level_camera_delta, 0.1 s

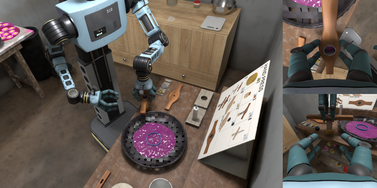R -208 864 784, 97 24 -1, -1 0 -100, 55, tips 19 -36 131, 19 35 131, -19 35 131, -19 -36 131. L -49 846 784, -1 100 -2, -99 -1 14, 43, tips 19 29 130, 19 -30 131, -19 -31 130, -19 31 131. Base. Camera 1745, -6 72 69, 100 8 0

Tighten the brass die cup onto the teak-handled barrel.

R500500500500500500501t500500500i500500500m500500500r500500500 L500502500500431500485t500482495i503530490m503532489r503469489 B500500500
